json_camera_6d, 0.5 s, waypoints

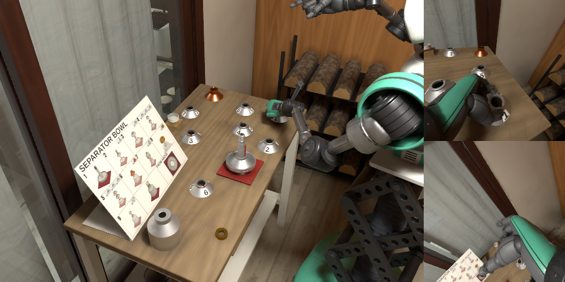R 296 -433 1327, -89 46 -2, -31 -55 77, 72, tips 15 -12 123, 15 105 124, 6 44 75, -10 40 66, -21 39 60. L 296 -130 1747, 35 23 91, 86 31 -41, 23, tips 15 -20 124, 15 -73 125, 6 -44 67, -10 -41 60, -21 -40 55. Base. Camera 1846, -2 -78 -63
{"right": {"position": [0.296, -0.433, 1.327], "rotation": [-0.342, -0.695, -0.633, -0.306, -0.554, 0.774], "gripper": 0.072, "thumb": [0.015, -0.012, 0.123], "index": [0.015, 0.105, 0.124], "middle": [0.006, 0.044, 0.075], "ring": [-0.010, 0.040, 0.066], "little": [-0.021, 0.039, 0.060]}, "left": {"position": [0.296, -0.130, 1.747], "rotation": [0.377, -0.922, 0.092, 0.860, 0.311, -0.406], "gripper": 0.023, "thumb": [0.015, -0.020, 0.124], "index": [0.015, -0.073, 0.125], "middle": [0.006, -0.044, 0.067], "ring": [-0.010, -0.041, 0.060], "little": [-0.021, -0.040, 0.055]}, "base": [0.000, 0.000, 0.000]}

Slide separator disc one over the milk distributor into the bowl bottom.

{"right": {"position": [0.296, -0.433, 1.327], "rotation": [-0.342, -0.694, -0.633, -0.306, -0.555, 0.774], "gripper": 0.071, "thumb": [0.015, -0.012, 0.123], "index": [0.016, 0.106, 0.124], "middle": [0.006, 0.043, 0.075], "ring": [-0.010, 0.041, 0.066], "little": [-0.021, 0.039, 0.059]}, "left": {"position": [0.259, -0.133, 1.666], "rotation": [0.419, -0.905, 0.074, 0.825, 0.346, -0.446], "gripper": 0.008, "thumb": [0.016, -0.028, 0.123], "index": [0.016, -0.067, 0.124], "middle": [0.006, -0.045, 0.065], "ring": [-0.010, -0.042, 0.058], "little": [-0.021, -0.041, 0.053]}, "base": [0.000, 0.000, 0.000]}
